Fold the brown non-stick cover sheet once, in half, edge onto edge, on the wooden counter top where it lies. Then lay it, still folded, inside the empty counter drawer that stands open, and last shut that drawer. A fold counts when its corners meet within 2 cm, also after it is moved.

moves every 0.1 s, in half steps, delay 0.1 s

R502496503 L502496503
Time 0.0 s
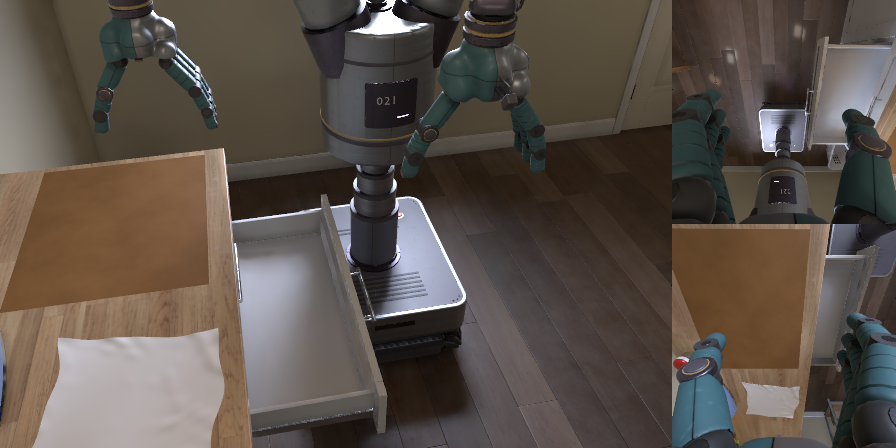C539 R397669554501600501598499519202t500381732i537616735m500616735r463616735e426511636 L560661497500600500402500481202t500620732i537383734m500383734r463383734e572529599

R501496502
R498500501
R493508497501500502500
R488514493501498502500
R484522491502498503500e476522471
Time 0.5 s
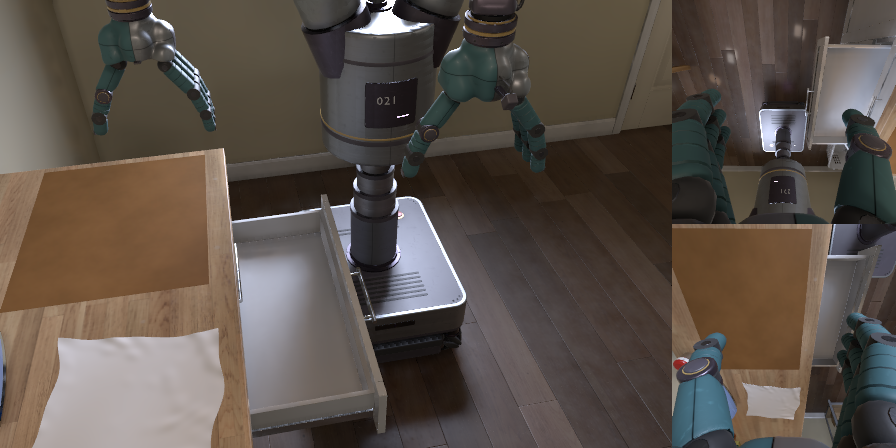C539 R395671553500600501598500519202t500381732i537616735m500616735r463616735e425512633 L560661497500600500402500481202t500620732i537383734m500383734r463383734e572529599

R481528489502498503500e469528468
R477536487502498503500e466534463
R472542483502496503500e462540461
R470548484e456546459
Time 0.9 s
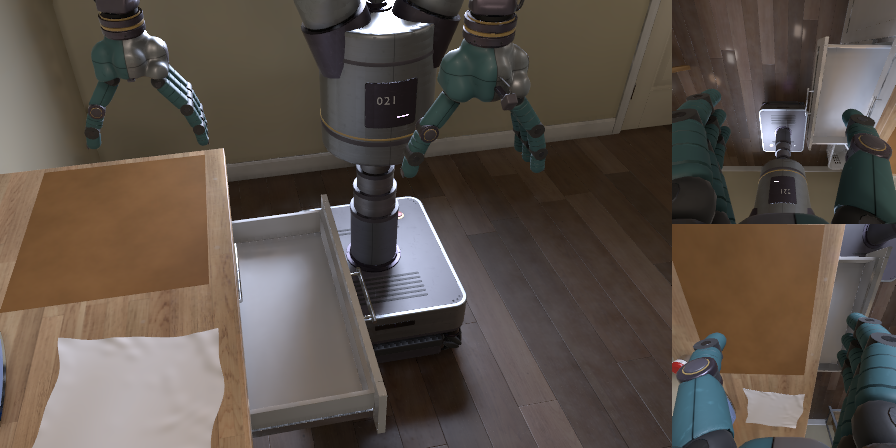C539 R390679549498600505598501522202t500381732i537616735m500616735r463616735e418519626 L560661497500600500402500481202t500620732i537383734m500383734r463383734e572529599

R469552482501498502500e453550462
R468556481e448554465
R466560482498498501500e446558469
R466562482e445562474
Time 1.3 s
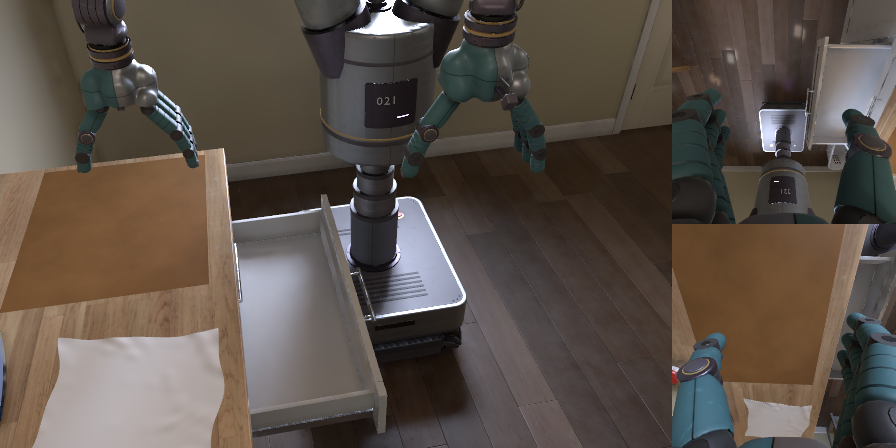C539 R382693545498600507597500523202t500381732i537616735m500616735r463616735e407530619 L560661497500600500402500481202t500620732i537383734m500383734r463383734e572529599

R467562483e445564482
R467562486496502501500e445564489
R468558488493502500500e445564493
R469554489493502500500e448560498
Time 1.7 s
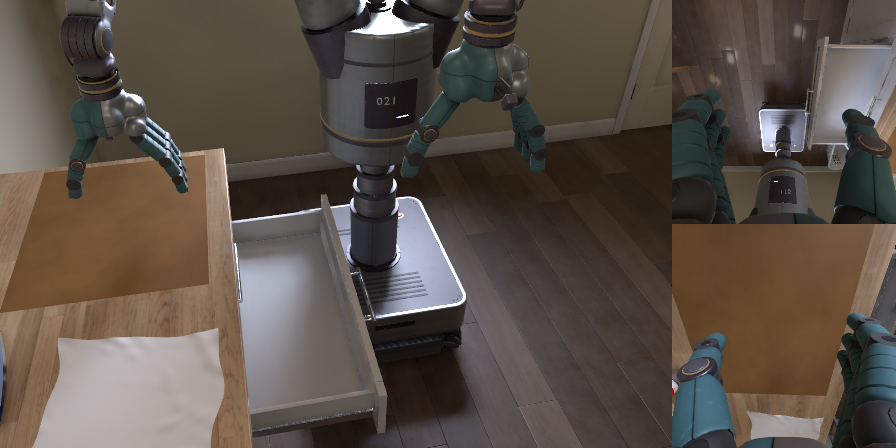C539 R375707541499600506597499522202t500381732i537616735m500616735r463616735e395543617 L560661497500600500402500481202t500620732i537383734m500383734r463383734e572529599

R470548491493504500500e453558502
R473542492493504500500e459554503
R475536495493504500500e464548507
R481528496e470540506
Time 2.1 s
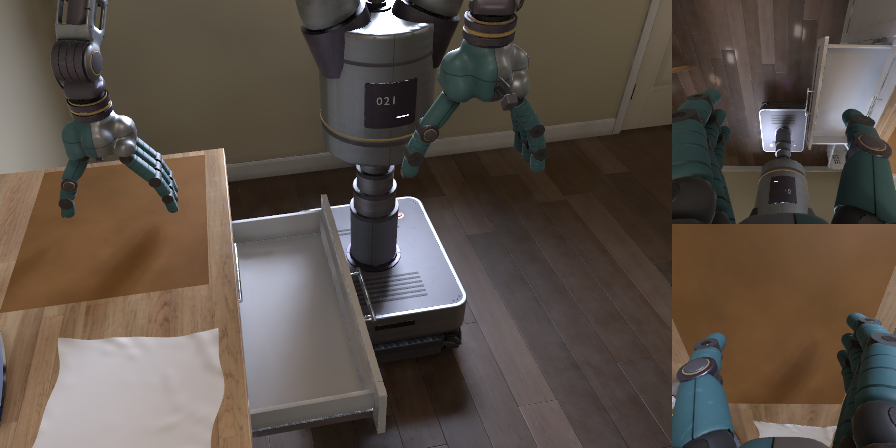C539 R369717538501600503598499520202t500381732i537616735m500616735r463616735e386554618 L560661497500600500402500481202t500620732i537383734m500383734r463383734e572529599

R484520498496502501500e477534506
R491512501496502501500e483524504
R495506503e489516502 L502498503
Re496508498
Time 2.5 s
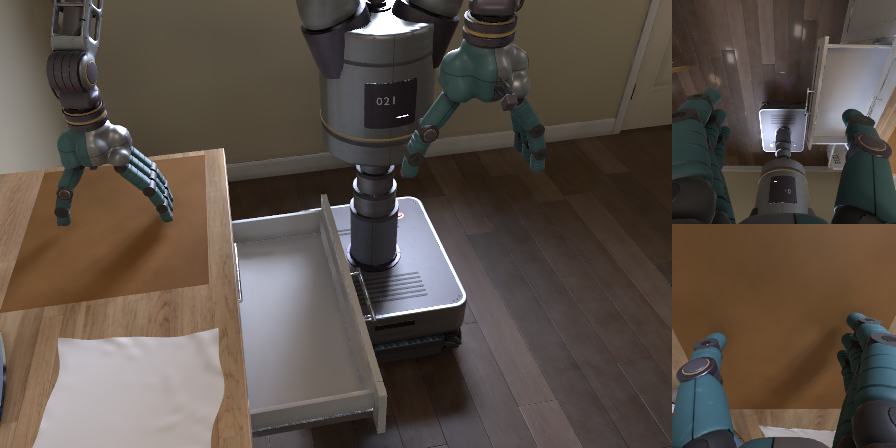C539 R366721538501600501598499518202t500381732i537616735m500616735r463616735e383559619 L560661497500600500402500481202t500620732i537383734m500383734r463383734e572529599

hold
R501496502
hold
hold
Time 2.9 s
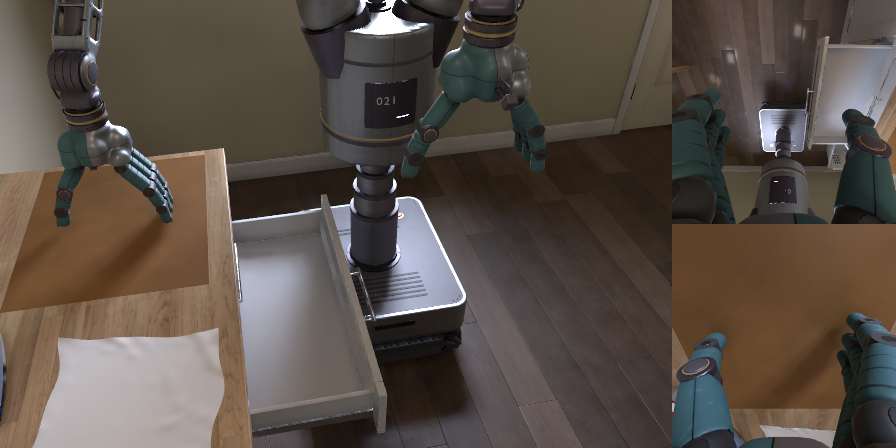C539 R366722538500600500598499518202t500381732i537616735m500616735r463616735e383559619 L560661497500600500402500481202t500620732i537383734m500383734r463383734e572529599

hold
R502494503
R503492505
R503492505
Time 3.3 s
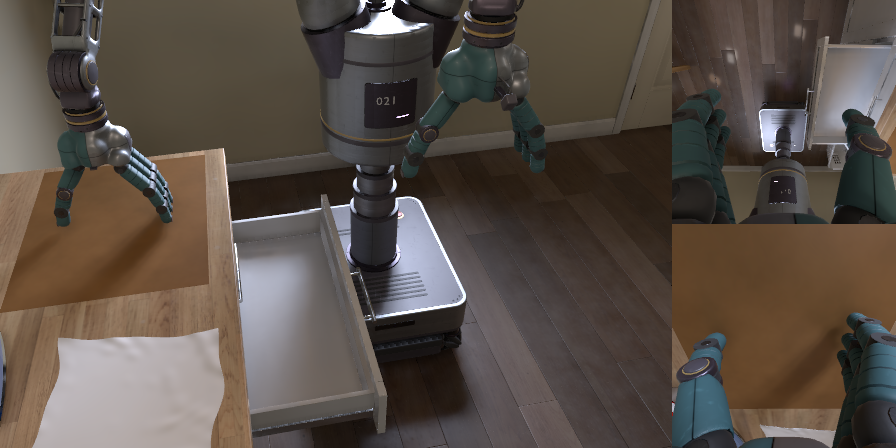C539 R366721538500600500598500518202t500381732i537616735m500616735r463616735e383558619 L560661497500600500402500481202t500620732i537383734m500383734r463383734e572529599

hold
hold
Lt500499500i500501500m500501500r500501500
R501498502 Lt500493500i500507500m500507500r500507500
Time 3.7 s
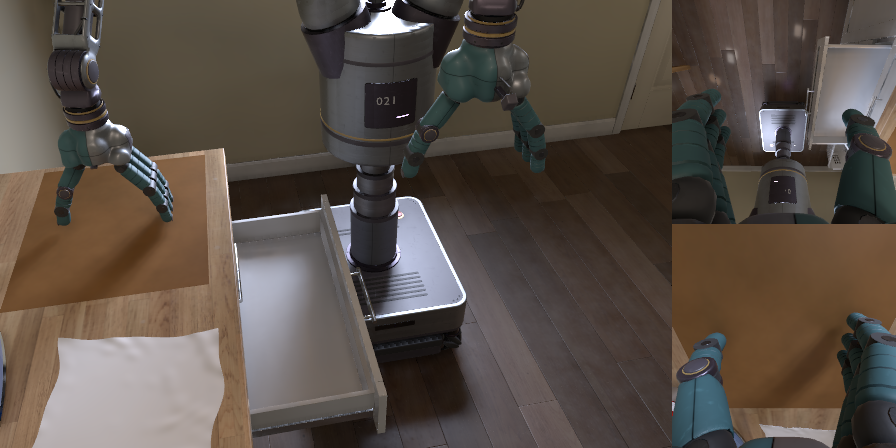C539 R366721538500600500598500518202t500381732i537616735m500616735r463616735e383558620 L560661497500600500402500481202t500619732i537383735m500383735r463383735e572529599

R501502502 Lt500488500i500512500m500512500r500512500
R502506503 Lt500489500i500512500m500512500r500512500
R504506502 Lt500491500i500511500m500511500r500511500
R504506502 Lt500493500i500511500m500511500r500511500
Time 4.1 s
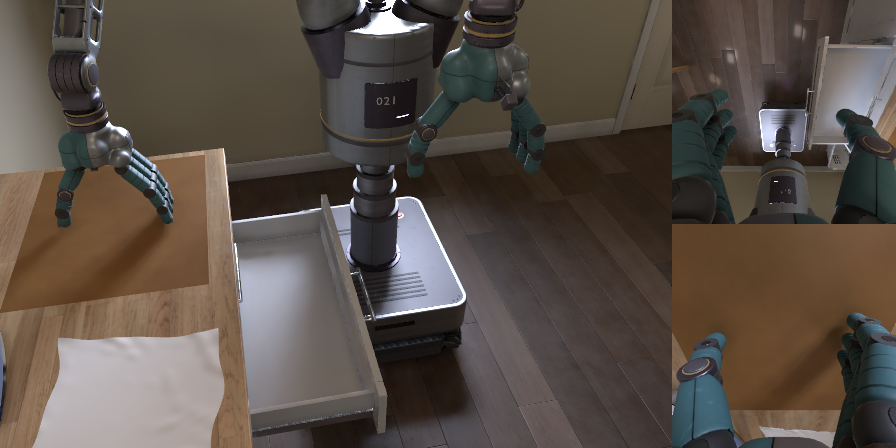C539 R366723538501600501598499518202t500381732i537616735m500616735r463616735e383559619 L560661497500600500402500481180t500606732i537398735m500398735r463398735e572529599

R501506502 Lt500494500i500511500m500511500r500511500
R501506502 Lt500494500i500511500m500511500r500511500
R501496502 Lt500493500i500511500m500511500r500511500
Lt500492500i500511500m500511500r500511500
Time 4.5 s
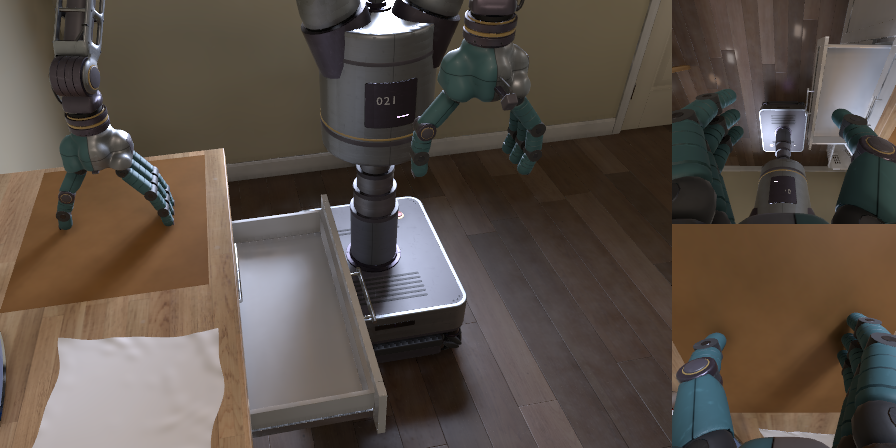C539 R366724538501600500598499518202t500381732i537617735m500617735r463617735e383560619 L560661497500600500402500481158t500599733i537412735m500412735r463412735e572529599

Lt500491499i500511500m500511500r500511500
Lt500491499i500511500m500511500r500511500
Lt500490499i500512500m500512500r500512500
Lt500490500i500512500m500512500r500512500
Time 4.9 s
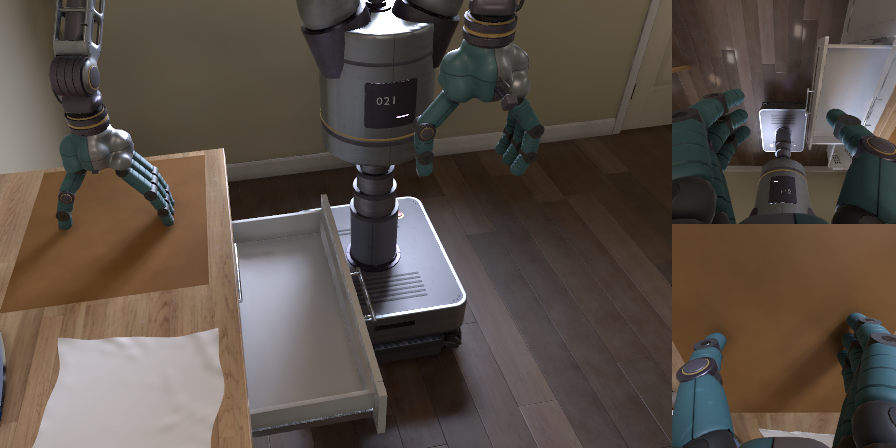C539 R366724538500600500598499518202t500381732i537617735m500617735r463617735e383560619 L560661497500600500402500481134t500588732i537426735m500426735r463426735e572529599

Lt500489500i500512500m500512500r500512500
Lt500489500i500512500m500512500r500512500
Lt500489500i500512500m500512500r500512500
Lt500489500i500512500m500512500r500512500
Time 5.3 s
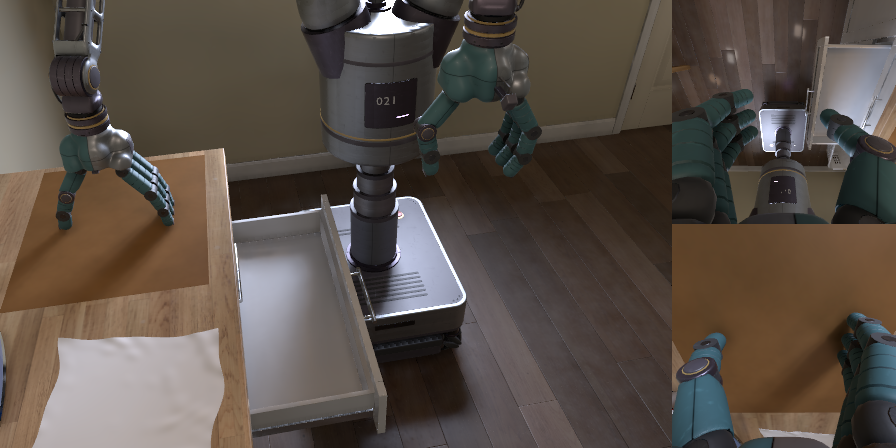C539 R366724538500600500598499518202t500381732i537617735m500617735r463617735e383560619 L560661497500600500402500481107t500576732i537441735m500441735r463441735e572529599

Lt500489500i500512500m500512500r500512500
R501500502 Lt500488500i500511500m500511500r500511500
R504500502 Lt500488500i500505500m500505500r500505500
Rt500499500 Lt500488500i500504500m500504500r500504500
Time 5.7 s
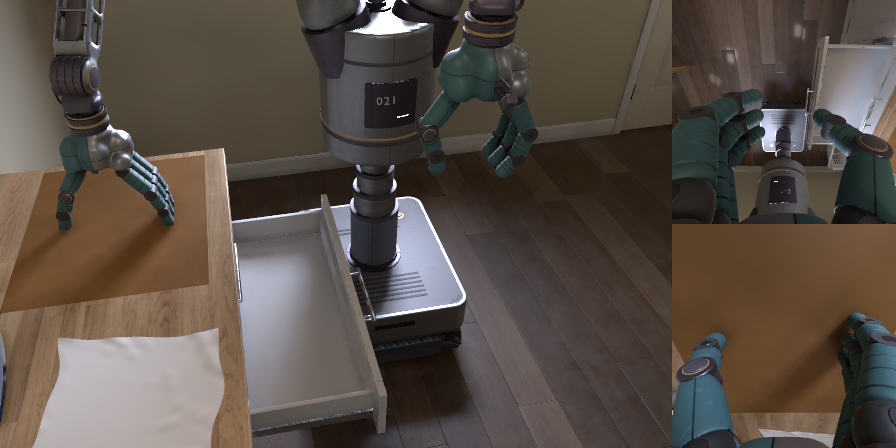C539 R366724538501600500598499518202t500381732i537617735m500617735r463617734e383560618 L560661497500600500402500481081t500563732i537453735m500453735r463453735e572529599

R510500501 Lt500488500
R517500501 Lt500488500
R527500501500500500500 Lt500495499i500504499m500504499r500504499
R533500499t500501500 Lt500499500i500500499m500500499r500500499
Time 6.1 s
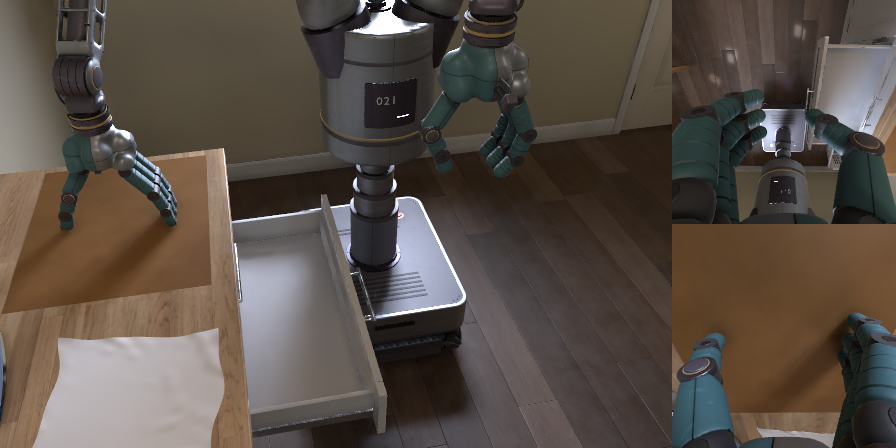C539 R369724537501600500598499518202t500379732i537617735m500617735r463617734e383559618 L560661497500600500402500481067t500551732i537455735m500455735r463455735e572529599

R539500498 Lt500497500i500499500m500499500r500499500
R542500498t500502500 Lt500497500
R543500500
R542500498t500502501
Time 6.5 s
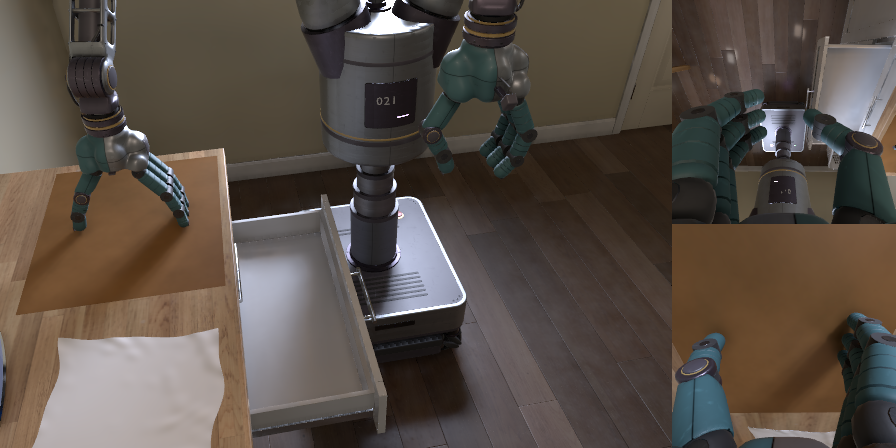C539 R377724536501600500598499518202t500380731i537617734m500617734r463617734e386557615 L560661497500600500402500481065t500548732i537455735m500455735r463455735e572529599

R542500498
R542500498t500502501
R538500499500498500500
R532500501
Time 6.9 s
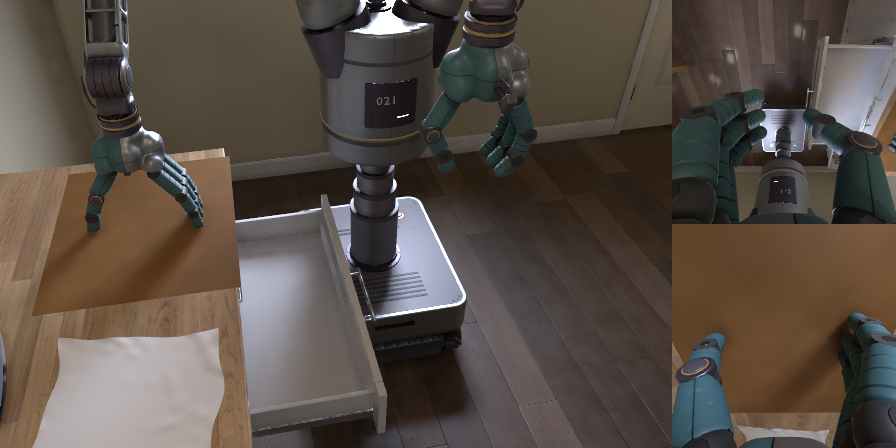C539 R385724536501600500598499519202t500380732i537617734m500617734r463617734e388555613 L560661497500600500402500481065t500548732i537455735m500455735r463455735e572529599

R523500502t500502501
R517500503
R509502503
hold
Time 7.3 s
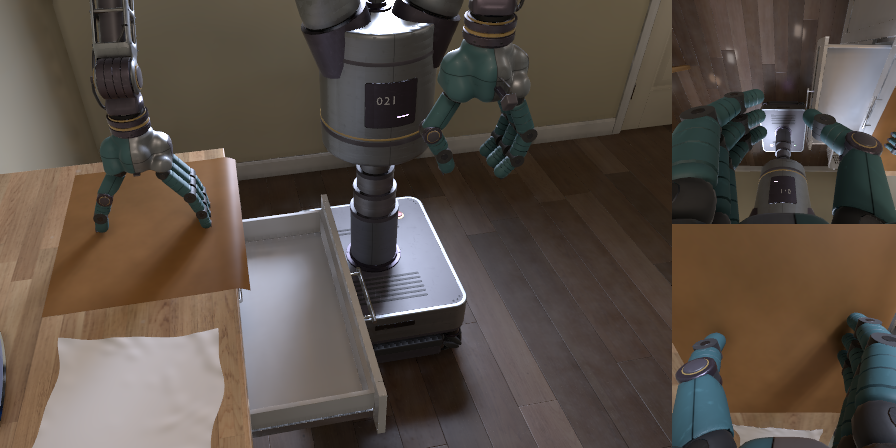C539 R389724535501600500598499519202t500380732i537617734m500617734r463617734e390554612 L560661497500600500402500481065t500548732i537455735m500455735r463455735e572529599

hold
Rr500499500
R504498502 L499498503
R504492502 L492502503
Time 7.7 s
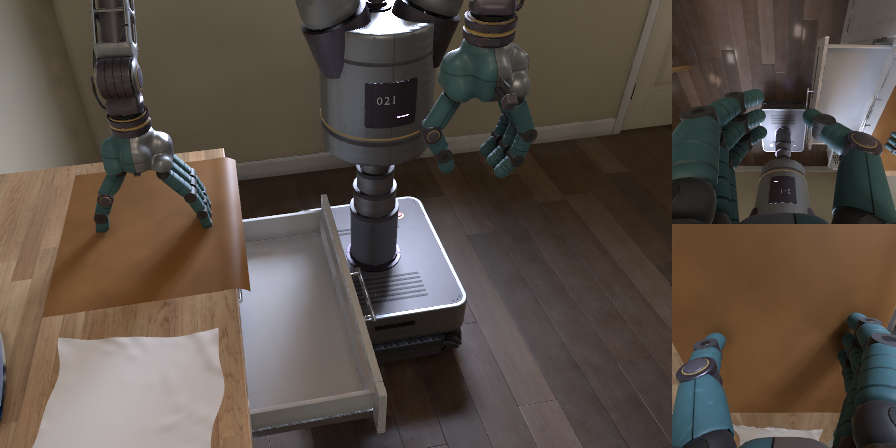C539 R389724535501600500598499519202t500380732i537617734m500617734r463616734e390554612 L560661497500600500402500481065t500548732i537455735m500455735r463455735e572529599

R503482505t500502501 L479508502
R507470510499500503500t500501500r500501500 L465514502498500504500
R515462519501500504500t500504500i500495500m500495500r500495500 L452520501496500508500
R525458531501500509500t500509499i500489500m500489500r500489500 L441528501493500512500
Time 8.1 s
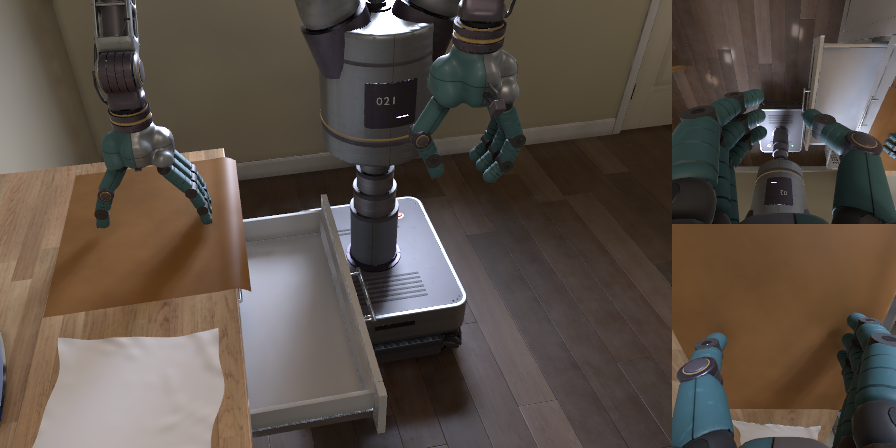C539 R390719537499600500598501519202t500383732i537615735m500615735r463615735e392549613 L552665497498600499402498481065t500548732i537455735m500455735r463455735e570531598

R535462542503502515500t500511500i500488500m500488500r500488500 L431534501489498517500
R546466551503502519500t500509500i500489500m500489500r500489500 L423538501488498522500
R552470559506502523500t500507500i500489500m500489500r500489500 L422540502486498526500
R553472561506500523500t500506500i500489500m500489500r500489500 L419540501486498529500
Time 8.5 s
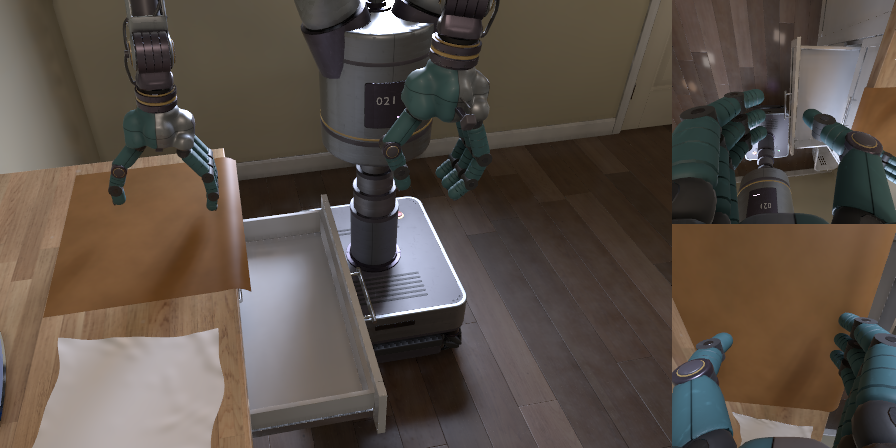C539 R398713547485599501597514517177t500395733i537600735m500600735r463599735e404536613 L536674496484598492403483480065t500548732i537455735m500455735r463455735e571532597

R554476563507502522500t500506500i500489500m500489500r500489500e541474482 L418538499484498530500
R554480563508502523500t500507499i500489500m500489500r500489500e535486477 L418538499484498530500
R554486563509504525500t500508499i500489500m500489500r500489500 L416540501486498529500
R554492563508506526500t500509499i500489500m500489500r500489500 L419542501486496529500
